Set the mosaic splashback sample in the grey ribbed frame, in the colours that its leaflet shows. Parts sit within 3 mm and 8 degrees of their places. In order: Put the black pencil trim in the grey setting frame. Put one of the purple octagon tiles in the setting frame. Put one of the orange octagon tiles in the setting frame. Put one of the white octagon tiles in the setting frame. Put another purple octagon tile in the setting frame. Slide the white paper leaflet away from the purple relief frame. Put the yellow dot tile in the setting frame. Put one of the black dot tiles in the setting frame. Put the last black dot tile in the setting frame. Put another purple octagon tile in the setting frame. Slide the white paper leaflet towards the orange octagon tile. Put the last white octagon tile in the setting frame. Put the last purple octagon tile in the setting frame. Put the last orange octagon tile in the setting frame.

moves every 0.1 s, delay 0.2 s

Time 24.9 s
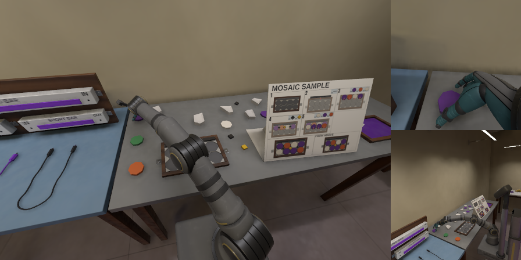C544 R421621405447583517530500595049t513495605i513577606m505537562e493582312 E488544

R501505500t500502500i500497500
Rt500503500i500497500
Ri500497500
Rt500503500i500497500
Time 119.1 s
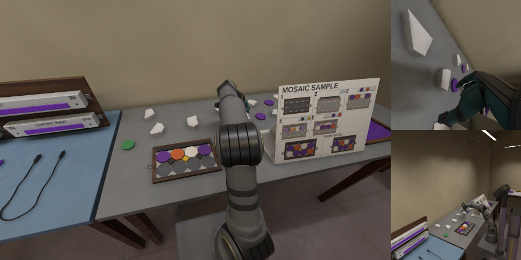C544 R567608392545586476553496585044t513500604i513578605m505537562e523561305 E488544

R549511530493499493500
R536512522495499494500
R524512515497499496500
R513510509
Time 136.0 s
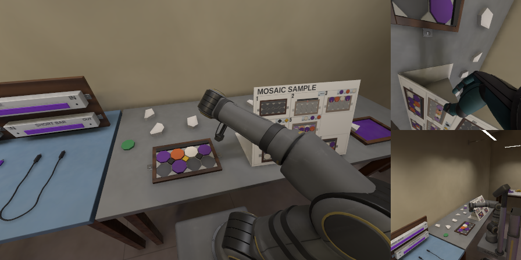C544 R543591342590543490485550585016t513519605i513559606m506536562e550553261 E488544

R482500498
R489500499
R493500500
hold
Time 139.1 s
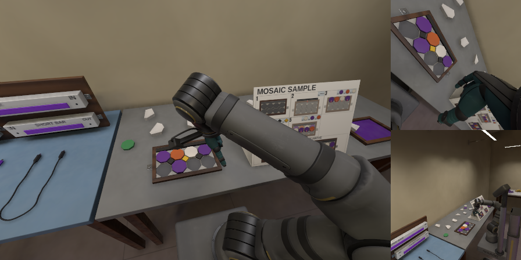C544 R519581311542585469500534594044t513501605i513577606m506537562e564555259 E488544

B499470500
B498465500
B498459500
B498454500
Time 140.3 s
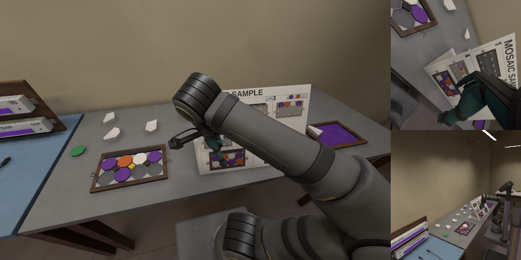C544 R521582311542585469500534594044t513501605i513577606m506537562e569557260 E488544

B497425501
B497425501
B497425500
B497425500
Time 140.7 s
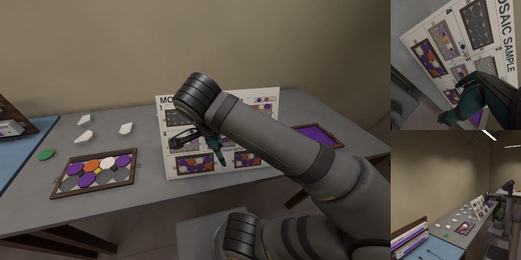C543 R527577314542585469500534594044t513501605i513577606m506537562e575552262 E488544

B496425500
B496426500
B497428500
B498430501
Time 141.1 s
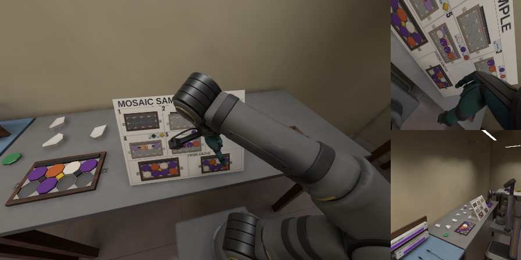C544 R526580311542585469500534594044t513501605i513577606m506537562e574555260 E488544

B497433501
B497436500
B497440500
B498444500
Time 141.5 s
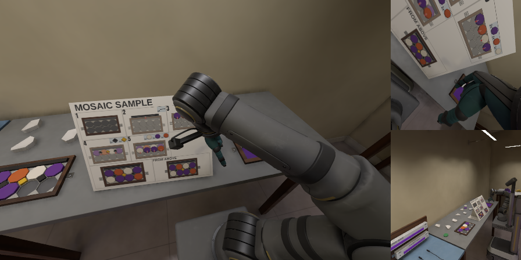C543 R524579312542585469500534594044t513501605i513577606m506537562e571554260 E488544

B498449500
B498453500
B498458500
B499464500
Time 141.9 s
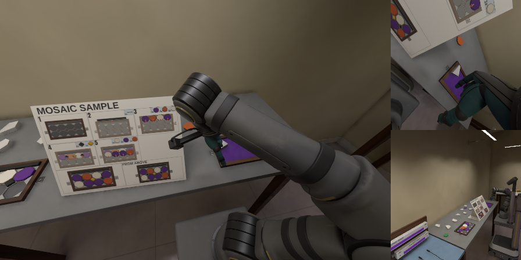C544 R519581310542585469501534594044t513501605i513577606m506537562e565556258 E488544

B499469500
B499475500
B499481500
B499487501
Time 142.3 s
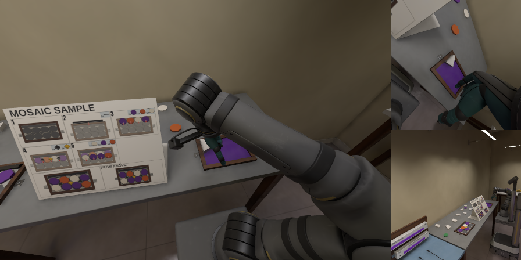C544 R521585310543585470499534594044t513501605i513577606m506537562e567559259 E488544

hold
hold
hold
hold
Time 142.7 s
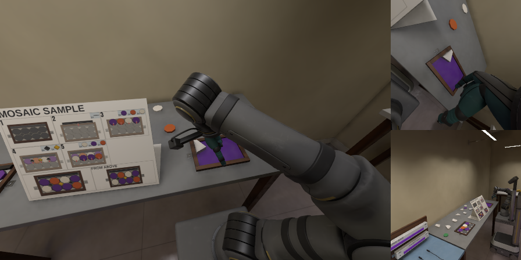C543 R518582313542585470499534594044t513501605i513577606m506537562e562557262 E488544

hold
R499502509501501502500
R497504520501503504500
R494507537503505508500
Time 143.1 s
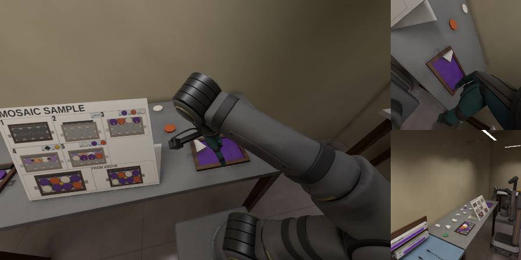C543 R518582314542585470500534594044t513501605i513577606m506537562e562557262 E488544

R491510551504507511500
R487512562505508514500
R484514567506509516500e473488519
R482515569507510516500e469489521
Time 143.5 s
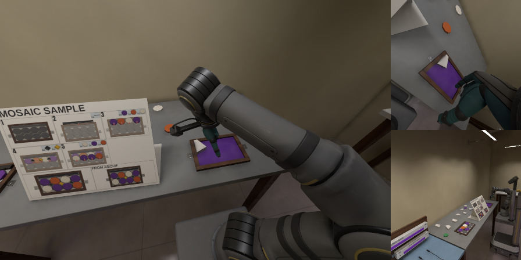C543 R515585327531590470502531595044t513501605i513577606m506537562e557554264 E488544

R479515569507510517500e465490523
R477515569508509516500
R474515568508509516500
R472515567509509516500
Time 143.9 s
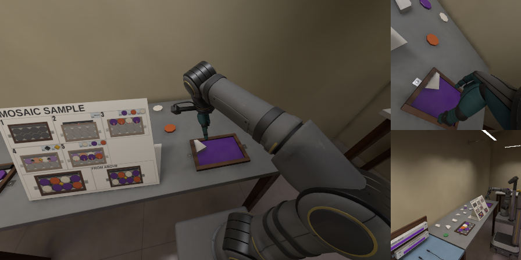C544 R510586345512595473508527596044t513501605i513577606m506537562e548547268 E488544

R469515566509509517500
R467515564509508517500
R465515563509508517500
R463515562509508517500
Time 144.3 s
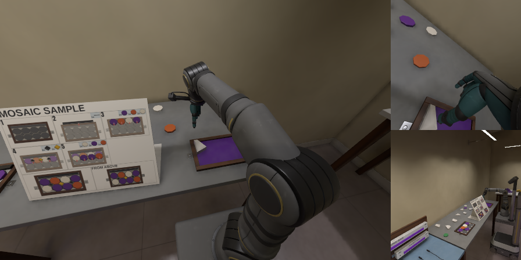C544 R500591365493598480513521597044t513501605i513577606m506537562e531546276 E488544

R461516561510508517500
R458517559510508516500
R456517557510507516500
R454517556510507516500
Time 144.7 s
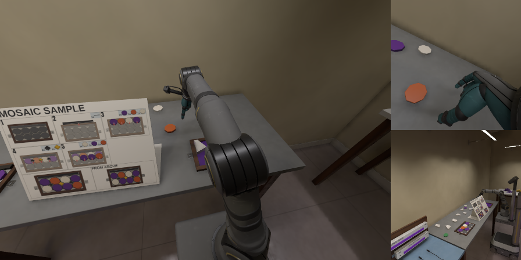C544 R488596384476596490518515597044t513501605i513577606m506537562e517551286 E488544

R453517554510507517500
R451517552510506517500
R450517550510506517500
R449518548510506517500
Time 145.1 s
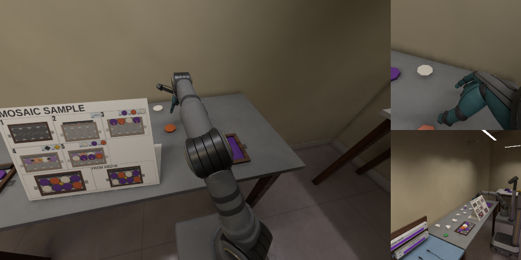C544 R473601401460592502524509597044t513501605i513577606m506537562e508560298 E488544

R449519546510505516500
R454519539509505514500
R461518532508504512500
R471516522506503510500
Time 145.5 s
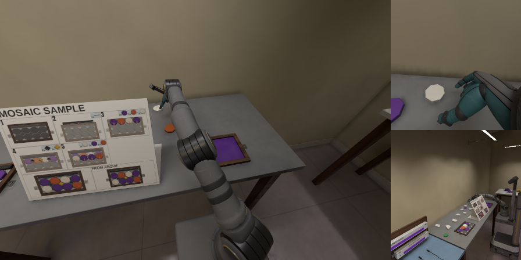C544 R457606416446583513528503596044t513501605i513577606m506537562e503574310 E488544

R481513515504502507500
R489509509503501505500
R494506505
R498503502
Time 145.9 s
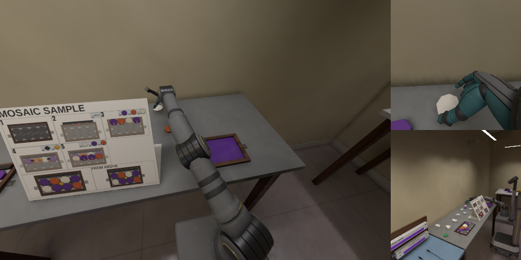C544 R449611422440578519531501595044t513501605i513577606m506537562e501583315 E488544

hold
hold
hold
hold
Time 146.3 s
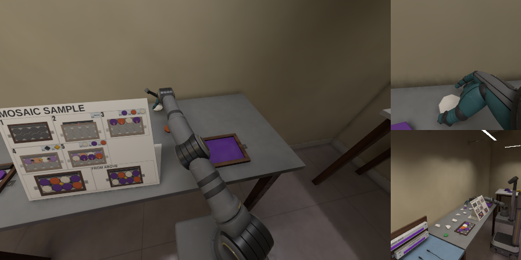C544 R448612422439577520531500595044t513501605i513577606m506537562e501583315 E488544

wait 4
R502505500
R502511501
R502516501
R501517500500501500500t500502500i500499500
R501514500t500504500i500497500
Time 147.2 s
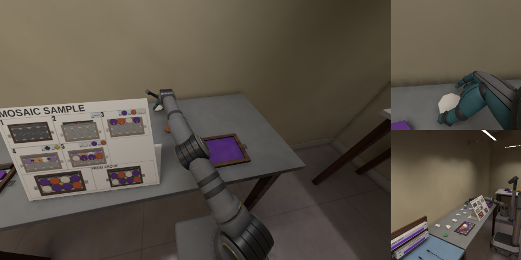C544 R449614422439577520531500595044t513501605i513577606m506537562e501583315 E488544

R501510499
R501505500t500504500i500497500
Rt500503500i500497500
Rt500503500i500497500
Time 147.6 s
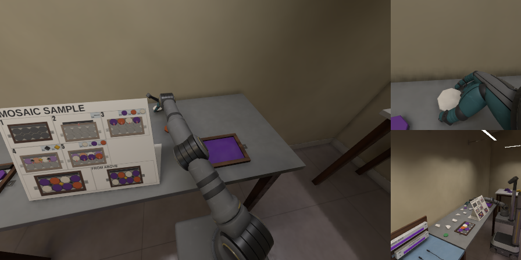C544 R449618422439577520532500595039t513504605i513574606m506537562e500583314 E488544

Rt500503500i500497500
Rt500503500i500497500
Rt500498500i500497500
Rt500502500i500498500
Rt500507500i500493500m500500498
R501498500t500513499i500489499m500500497
R501492500
R502484499500499500500t501513499i501488499m500500497
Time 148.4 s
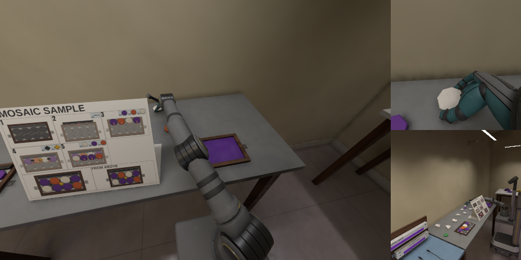C544 R449619422439577520532500595034t513507605i513570606m506537561e500583314 E488544

R509474494500495500500t501513499m500500497
R519468487500490501500
R532469475500486501500m500500497
R543476464500482500500e537443473
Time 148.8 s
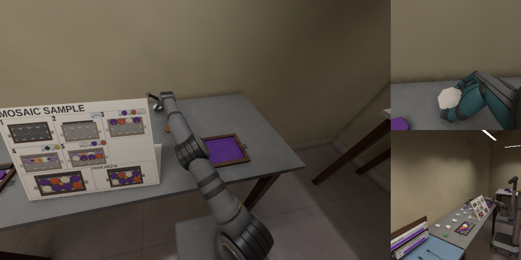C544 R450614422439577519529500596033t513508605i513570606m506537557e502579313 E488544

R548483455500480500500
R551489450500479500500m500500498
R550491447500479500500
R550492446500479500500
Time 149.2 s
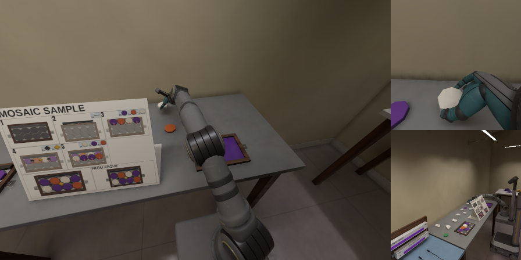C544 R463607411436576508512500599033t513508605i513570606m506537555e515562305 E488544

R549492445500478500500m500501499
R549493445500478500500
R548493444500478500500
R547493444499479500500
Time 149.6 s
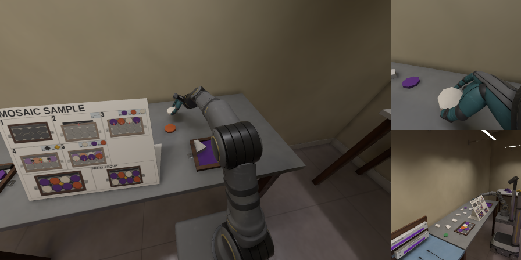C544 R478604394436576494490500599033t513508605i513570606m506537553e528552294 E488544

R545493443499479500500
R544493443499479500500
R543493442499479500500
R543493441499479500500
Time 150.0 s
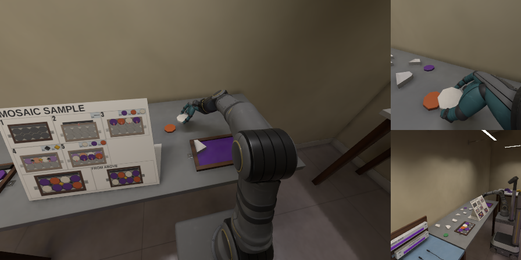C544 R492602376439577480468499595033t513508605i513570606m506538553e534548284 E488544

R541493440499478500500
R541493439499478500500
R539493438499478500500
R538493438499479500500
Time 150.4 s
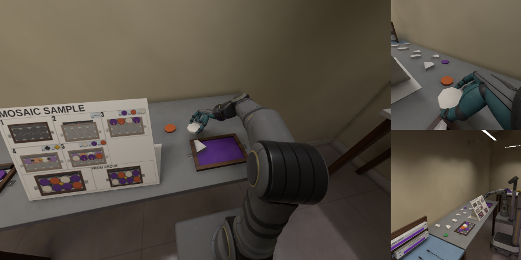C544 R505600357445577467448499585033t513508605i513570606m506538553e537546275 E488544

R537493437499479499500
R536493438498479499500
R533493441498480499500
R529494446498482500500
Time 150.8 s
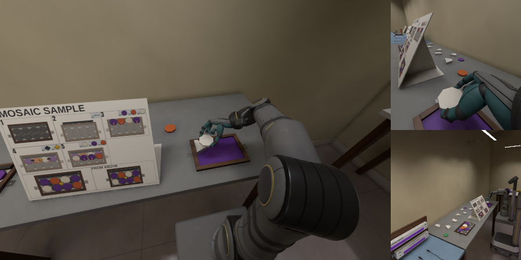C544 R517598337454577456430499572033t513508605i513570606m506538553e538546266 E488544

R523495457498486500500
R517496468499489500500
R510497481
R506498491499496500500
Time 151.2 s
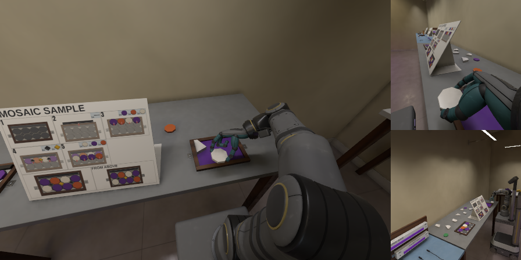C544 R526597320462577448419499558033t513508605i513570606m506538553e538546260 E488544

hold
hold
hold
hold
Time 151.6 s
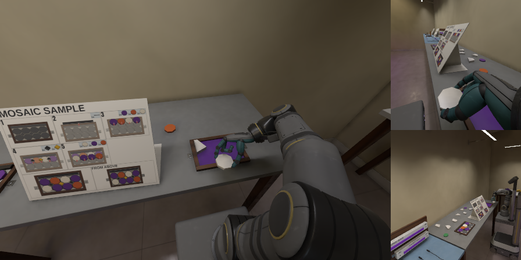C544 R528596317465577446416499554033t513508605i513570606m506538553e538546259 E488544

hold
hold
R499500501
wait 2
R500500501
hold
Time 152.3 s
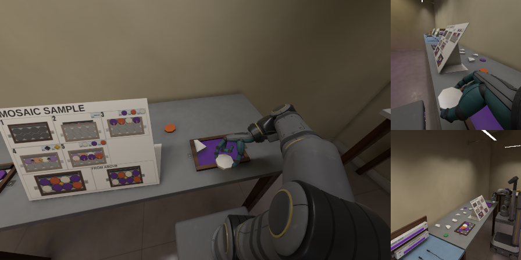C544 R527596317465577446416500554033t513508605i513570606m506538553e538546259 E488544

hold
B500501500
B499506500
B498513500
B497521500
B496528500
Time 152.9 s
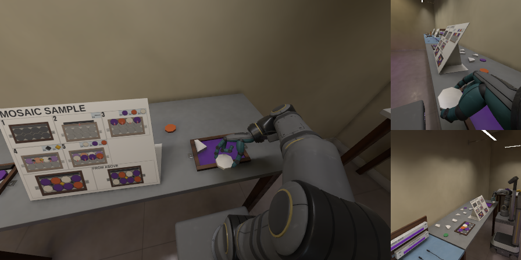C543 R523600320465577446416500554033t513508605i513570606m506538553e534550262 E488544

B496535500
B495541500
B494547500
B493552500
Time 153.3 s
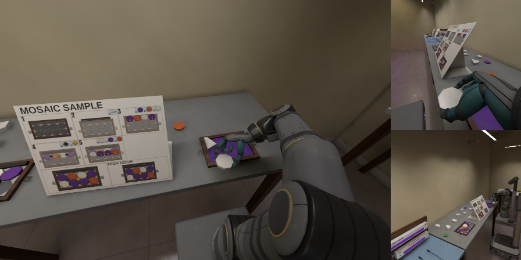C543 R520600317465577446415500553033t513508605i513570606m506538553e531550260 E488544

B492557500
B492562500
B491566500
B491569500
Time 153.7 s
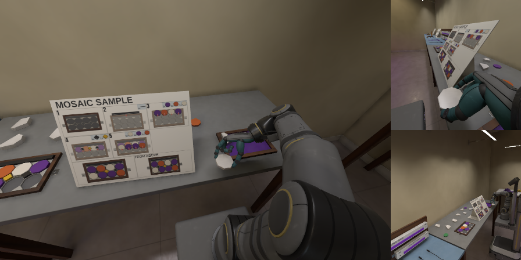C544 R518600313465577446416500553033t513508605i513570606m506538553e529550256 E488544

B491571500
B490572500
B490573500
B490574500
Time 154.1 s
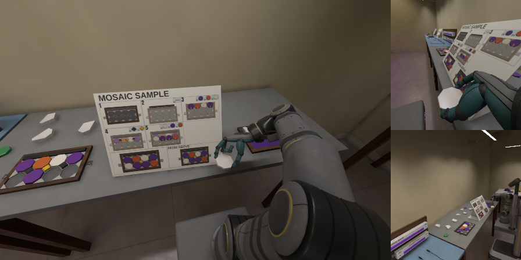C544 R516600314465577446416500554033t513508605i513570606m506538553e527550257 E488544

B491573500
B491572500
B491570500
B491567500
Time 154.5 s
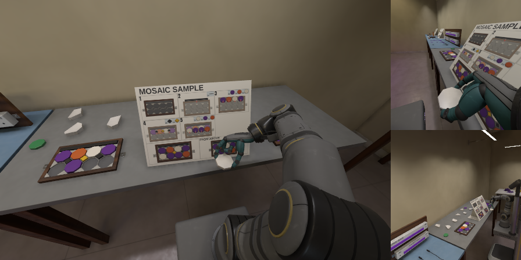C543 R517599313465577446416500554033t513508605i513570606m506538553e528549256 E488544

B491564500
B492560500
B492555500
B493550500
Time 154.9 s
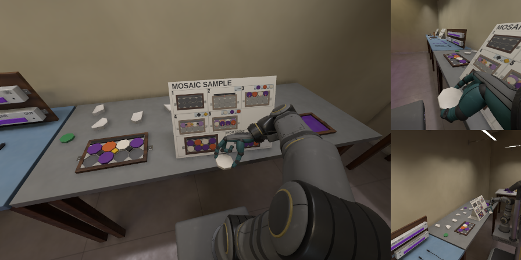C544 R519601315465577446416500554033t513508605i513570606m506538553e531551257 E488544

B494545500
B495539500
B496532500
B497525500
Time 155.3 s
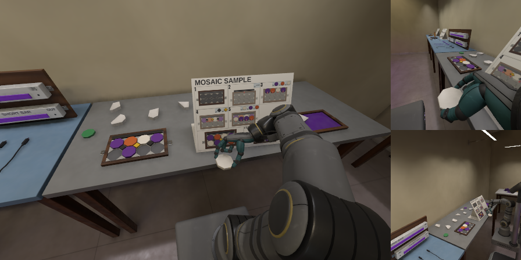C544 R524598315465577446416500554033t513508605i513570606m506538553e535548257 E488544

B498517500
B498510500
hold
hold
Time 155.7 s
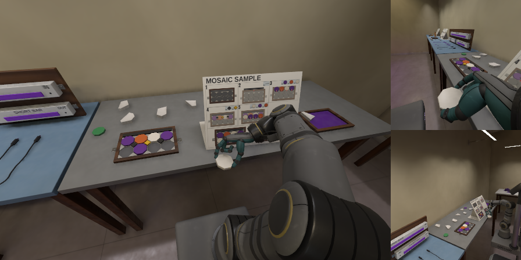C544 R519599318465577446416500554033t513508605i513570606m506538553e530549261 E488544

hold
hold
R492501503
R483502507
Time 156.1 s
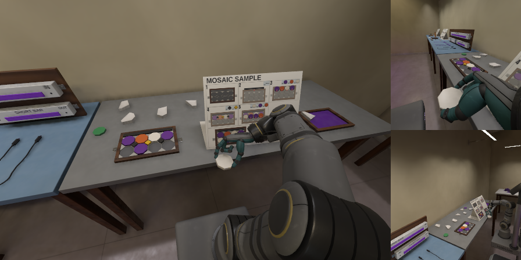C544 R520599318465577446416500554033t513508605i513570606m506538553e531549261 E488544

R467504513
R453505518
R442506521
R436507522
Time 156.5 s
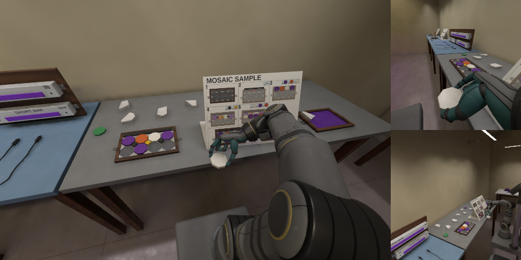C544 R512600321465577446416500554033t513508605i513570606m506538553e531549262 E488544

R433508522
R432508522
R431508522
R431508521
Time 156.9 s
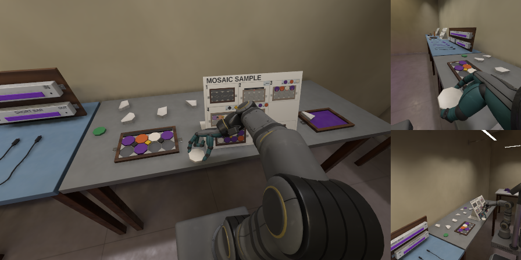C544 R492603328466577445415500553033t513508605i513570606m506538553e530548266 E488544

R431508521
R430508520
R430507519
R430507518
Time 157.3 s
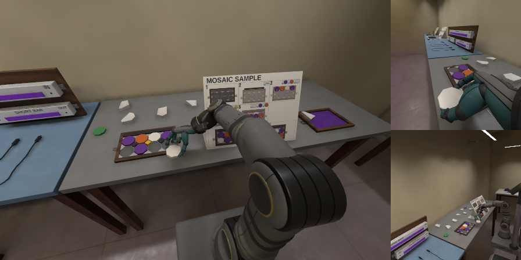C544 R470605335466577445415501553033t513508605i513570606m506538553e527549275 E488544

R430507518
R430508517
R430509516
R433510514
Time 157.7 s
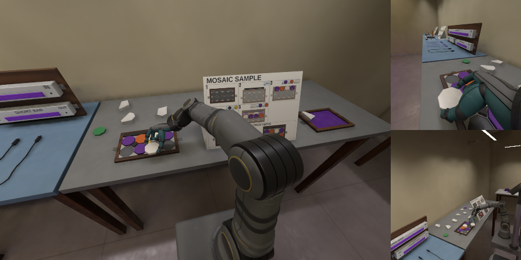C544 R449608340466577445415501553033t513508605i513570606m506538553e521551286 E488544

R441511511
R452511508
R465509505
R477508504
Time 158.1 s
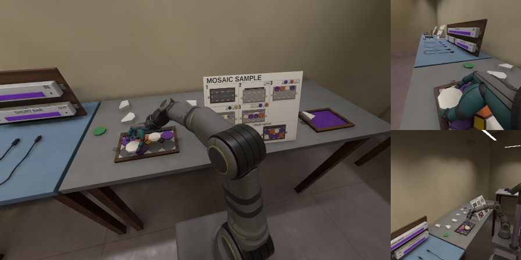C544 R429611344466577445415501553033t513508605i513570606m506538553e513556296 E488544

R487506503
R494505501
R498503501
hold
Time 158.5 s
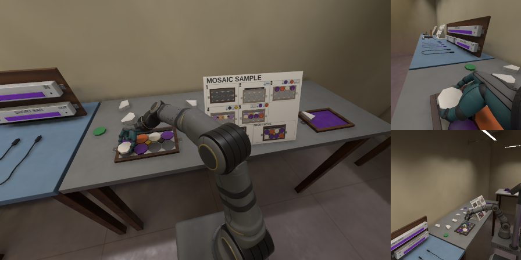C544 R423614344465577446416500554033t513508605i513570606m506538553e510559299 E488544

hold
hold
R501505501500501500500
R502510501499502499500
R502513500
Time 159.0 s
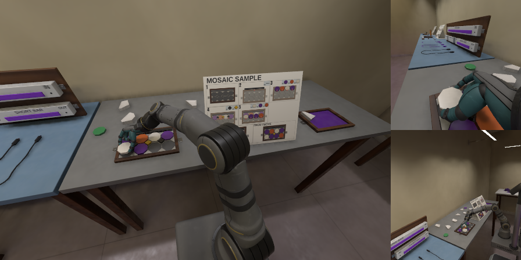C544 R423614344465577446416500554033t513508605i513570606m506538553e510559299 E488544

R502511500t501510499i500491499
R501507500t500503500i500497500
Rt500499500i500501500
Rt500498500
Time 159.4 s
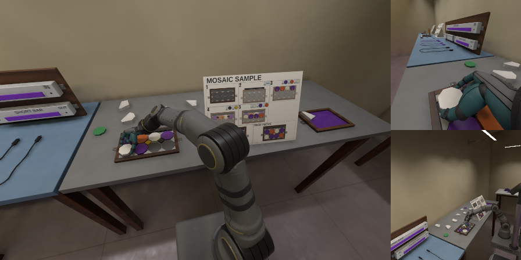C544 R423618344465576446417501555033t513508605i513570605m506538553e510559299 E488544

Rt500498500i500502500
Rt500498500i500503500
Rt500498500
Ri500503500
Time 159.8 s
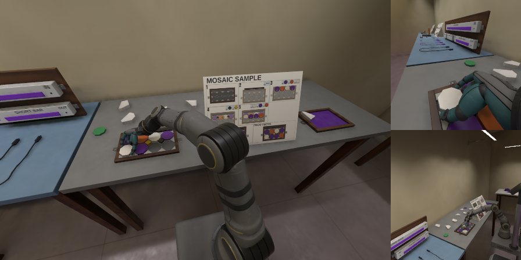C544 R423618345465576446417501555037t513506605i513572605m506538553e510559299 E488544

hold
Ri500502500
R501499501
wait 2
Ri500499500m500499503
R500499500m500499506
Rm500498506
Rm500500505
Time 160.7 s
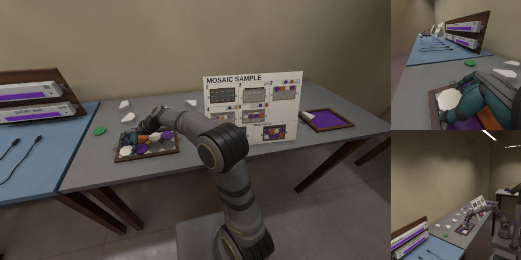C544 R423618345465576446417501555040t513504605i513575606m506537554e510559299 E488544

Rm500500504
hold
R501495500t500497500i500503500
R501488500
